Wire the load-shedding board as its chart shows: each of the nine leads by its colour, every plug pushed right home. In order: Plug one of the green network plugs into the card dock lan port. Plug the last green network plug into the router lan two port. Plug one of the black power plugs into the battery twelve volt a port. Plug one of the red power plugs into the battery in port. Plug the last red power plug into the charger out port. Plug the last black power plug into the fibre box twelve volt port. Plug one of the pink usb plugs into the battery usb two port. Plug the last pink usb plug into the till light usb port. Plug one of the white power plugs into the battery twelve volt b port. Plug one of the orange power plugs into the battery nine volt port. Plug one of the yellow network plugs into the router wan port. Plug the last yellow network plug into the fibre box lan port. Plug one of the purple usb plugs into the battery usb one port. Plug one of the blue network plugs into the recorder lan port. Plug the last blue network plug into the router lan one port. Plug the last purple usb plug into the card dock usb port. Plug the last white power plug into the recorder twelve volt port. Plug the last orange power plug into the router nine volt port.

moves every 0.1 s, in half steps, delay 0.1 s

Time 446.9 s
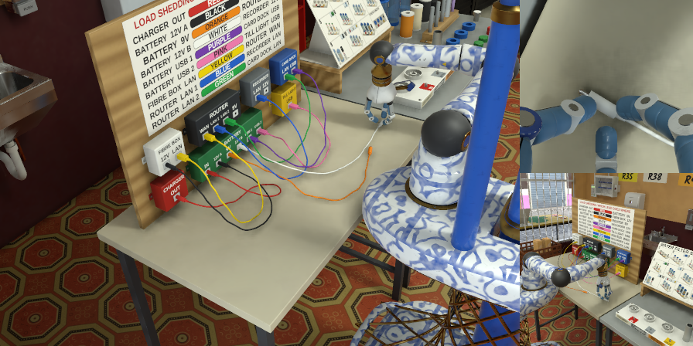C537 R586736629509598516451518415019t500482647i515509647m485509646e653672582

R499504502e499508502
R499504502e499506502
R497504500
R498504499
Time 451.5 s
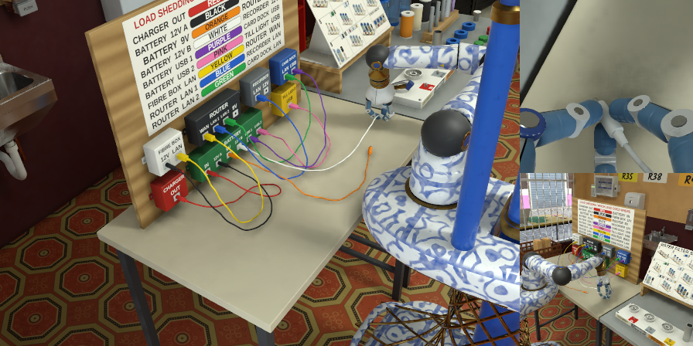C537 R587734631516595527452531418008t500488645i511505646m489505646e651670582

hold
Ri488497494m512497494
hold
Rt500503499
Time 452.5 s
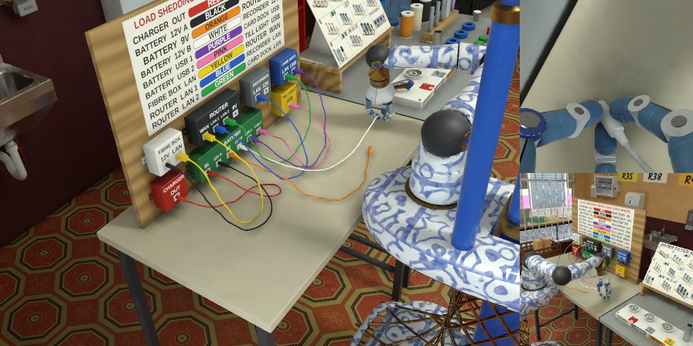C537 R587734631516595527452531418008t500488645i511505646m489506646e651670582

R498492496501498498500t500508496i481495489m518495489
R496480492501492498500t500513493i476491484m524491484
R491460486502484497500m525491483
R487436477505474496500t500511494i475491484
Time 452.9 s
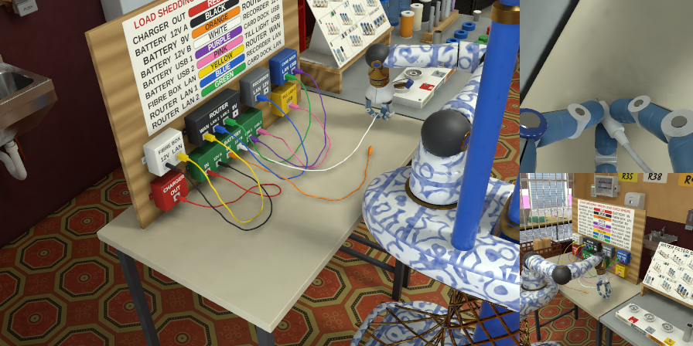C537 R586732630516595528455532417007t500489644i511505646m489506645e652668582

R477424467506466495500e505460486
R468426463508460493500e500464490
R455430460512456491500i475491483e491462496
R443438456513452493500e484464501
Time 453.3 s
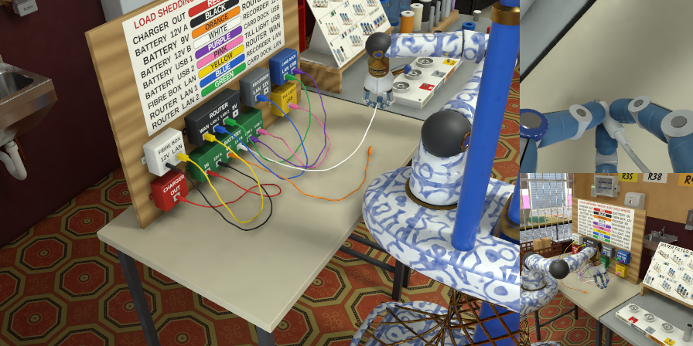C537 R581717624512592536478538410007t500490644i511505645m490506645e652660579

R434446455513450493500e478468506
R428452455516448492500e470470510
R423460459518450493500t500509495i474491483m525491483e466476514
R421466462519450495500e462480516
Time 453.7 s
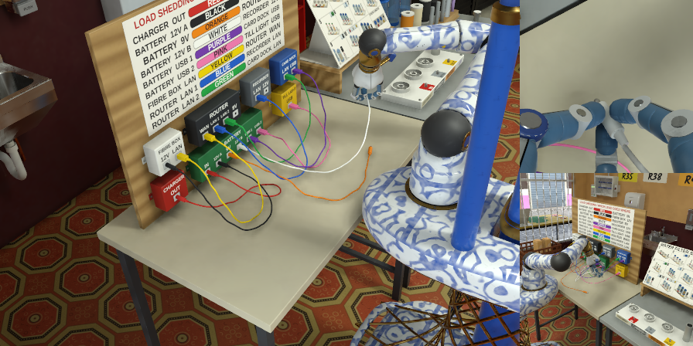C537 R567705615501587549514548414007t500490644i511505645m490506645e647652580

R420470469521450496500e465484516
R421476475522452497500i474492483e465490516
R420480479524454498500e467494517
R417484484526454502500e468498516
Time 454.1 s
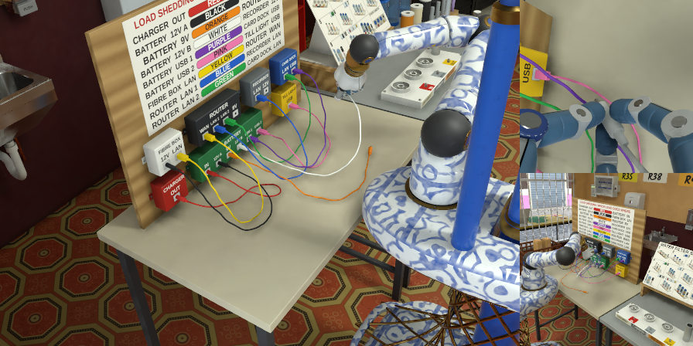C537 R548698608485579560546559434007t500490644i510506645m490506645e639648584

R412490490528456503500t500508496e461504521
R410496499528460503500e456508522
R410502506529466505500e452512524
R412506513528472506500m526491483e449516524
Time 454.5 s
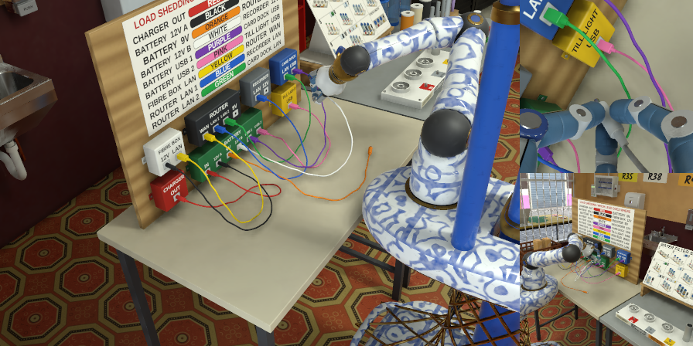C537 R529695606464566566563570465007t500490644i510506645m490506645e629648588

R421510515525478507500e452520524
R436512514520482507500
R452510514515488507500m526492483
R462508514512492504500t500507496
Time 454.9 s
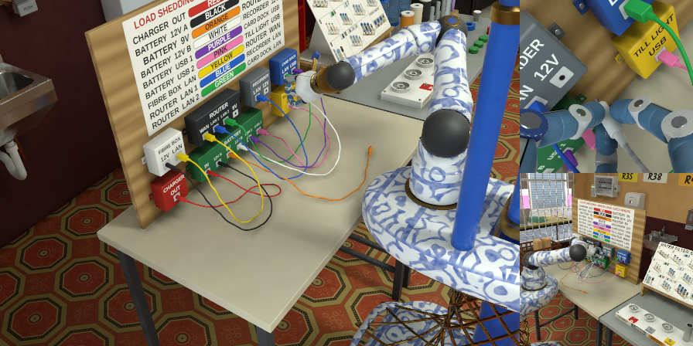C537 R511696608449552569564576490007t500490644i510506645m490506645e618651593

R471506511509494504500
R482506507508496503500i474493483
R489504504
hold
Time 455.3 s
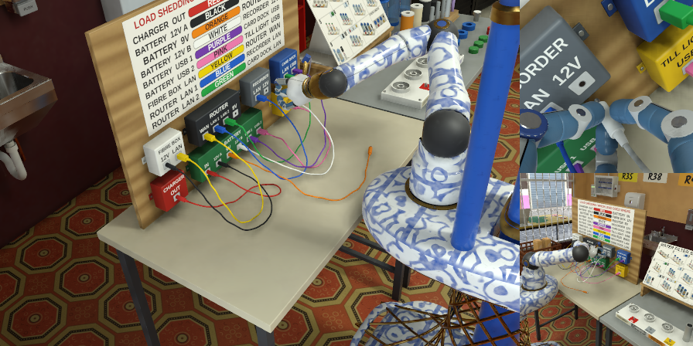C537 R504698610445545570563578499007t500490644i510506645m490506645e613653595

Rt500507497
hold
Ri473493483
R496498502
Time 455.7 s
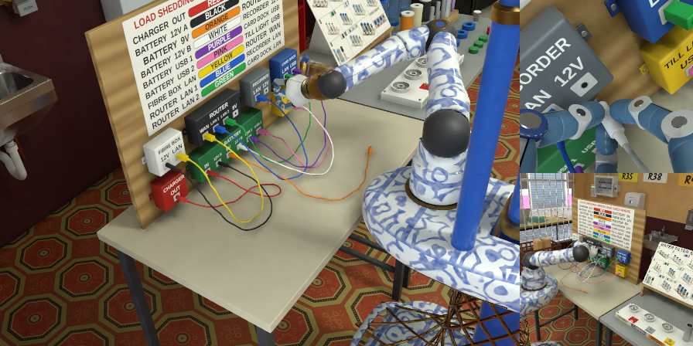C537 R503698611445545570562578500007t500490644i510506645m490506645e613654595

R490498507500500503500t500506497
R484498511499498504500i474493483m526493483
R483496512t500514492i477487485m522487485
R486498512
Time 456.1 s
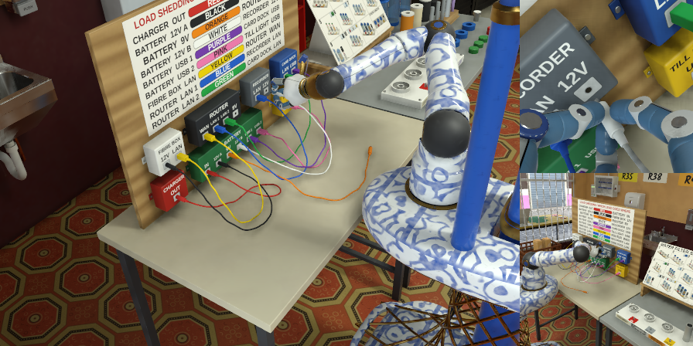C537 R501698612443544570561579500007t500490644i510506645m490506645e612654595

R487504507i477487484
R491504506
R492502504
R494502505499500502500
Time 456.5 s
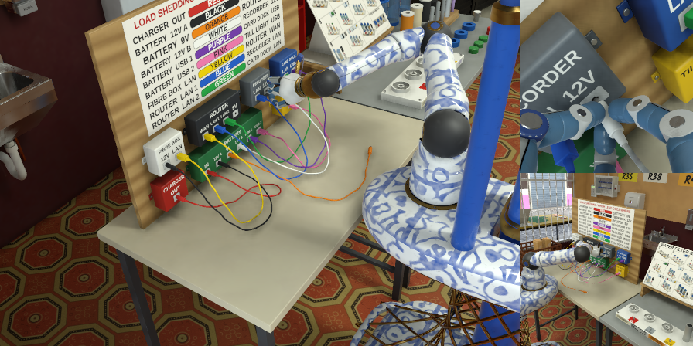C537 R499698614443544570561579500006t500490644i511505646m489505645e610655596

hold
R498500503
hold
hold
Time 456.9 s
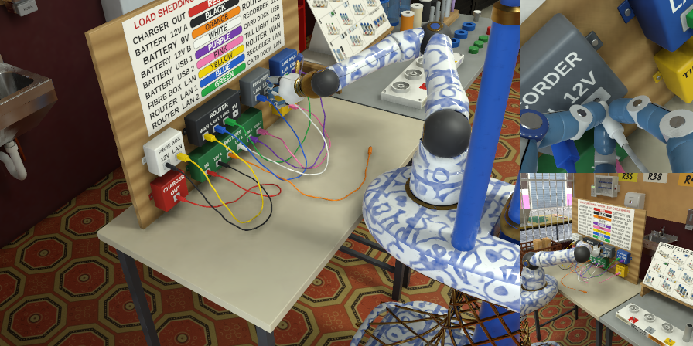C537 R498698614443544569560580500006t500490644i510505646m489505645e610655596

hold
R495502504502498501500
R495500504505498504500
R494500505505498506500
R492500507504496505500
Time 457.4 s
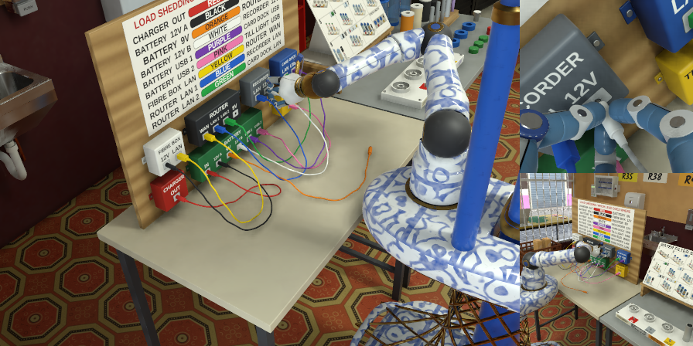C537 R498698614442542569559580501006t500491644i510505646m489505645e610656596

R491500508504496505500
R490500507505498506500
R488500509504498505500
R487500510e498512503
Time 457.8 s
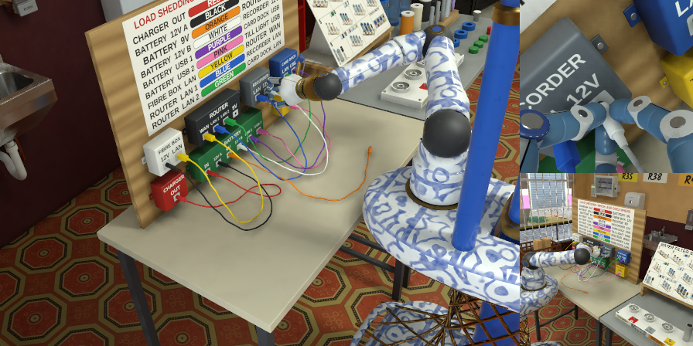C537 R497698615438538569556583505006t500491644i510505646m489506645e612658597

Re493510502
hold
hold
hold
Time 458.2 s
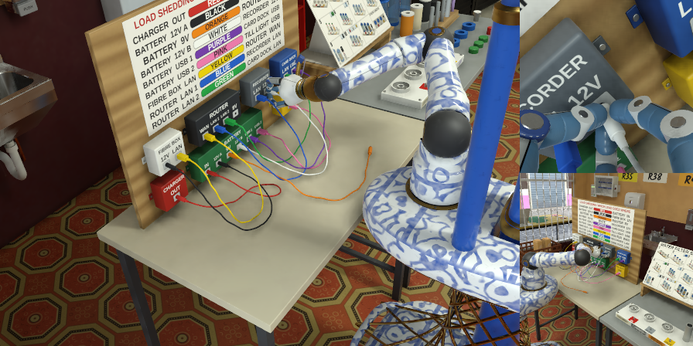C537 R497697615438537569555583505005t500492643i510506646m489506645e612660597

hold
R488498509
R487498510
hold
R486500512
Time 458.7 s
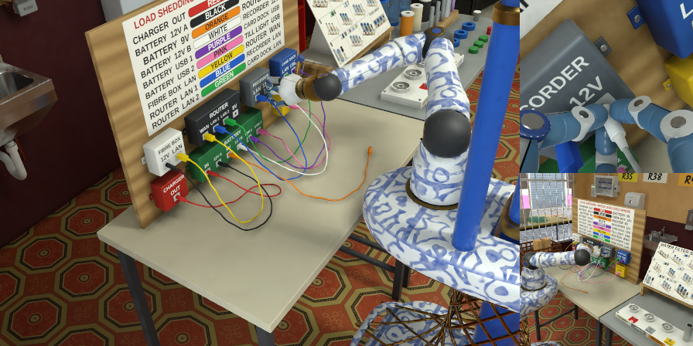C537 R496697615438537569555583505005t500492643i511505646m489506645e612659597

R488500509
R488500509
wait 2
R497502500500500500500
hold
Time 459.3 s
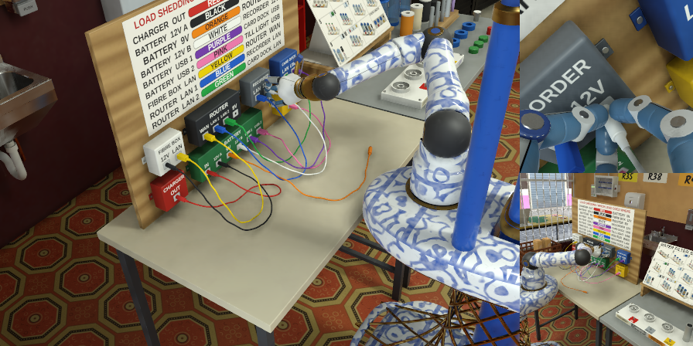C537 R496697616438537569555583505005t500493643i511505646m490506645e611659597

hold
hold
R500500500
hold
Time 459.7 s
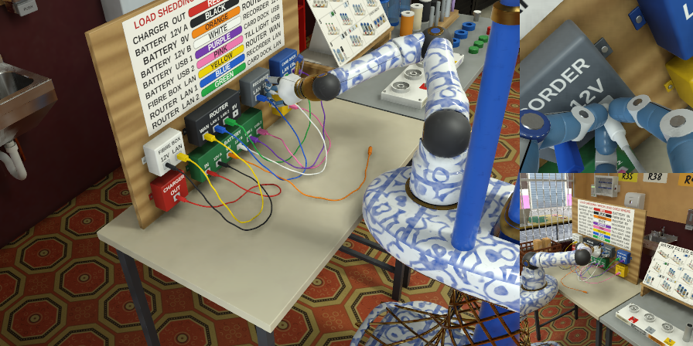C537 R496697615438537569555583505005t500492643i511505646m490506645e611659597

R497500500
hold
R500500500
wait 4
R495500504t500507496i482492489m517491489
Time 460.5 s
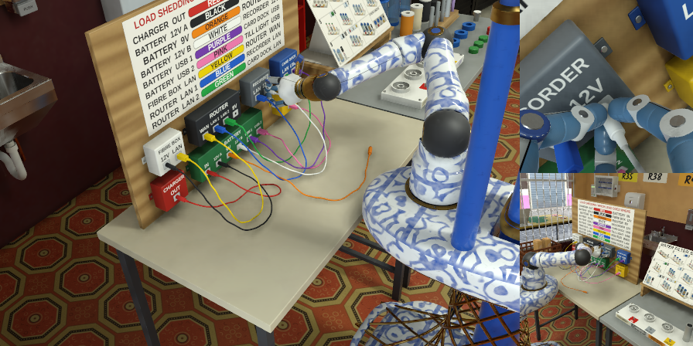C537 R496697615438537569555583505005t500492643i511504646m489505645e612659597

R491498508t500497500i495499496m505498496
R491498508t500489503i505505501m494504501
R491500508t500487504i507505501m493504501
R494500505t500486505i508505502m493504502
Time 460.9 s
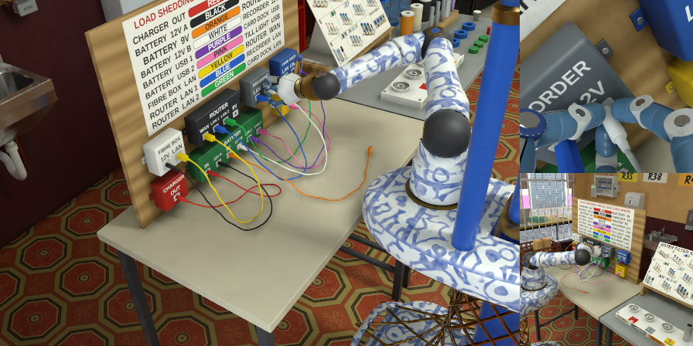C537 R496697616438537569555583505010t500490642i513507645m487508645e611659597

Rt500484506i505503501m494503501
Rt500482506i501501500m495503501
Rt500480507
R495498504t500478508
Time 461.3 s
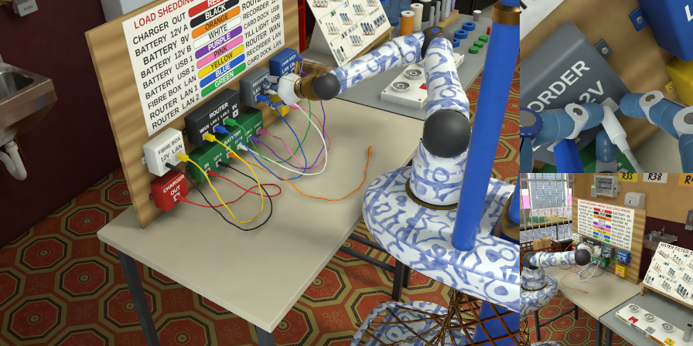C537 R496697616438537569555583505021t500489642i518510647m480511647e611659597

R496498502t500477508m499500500
R496498502t500476508m501499500
R496498502t500476508
Rt500476507m502499500
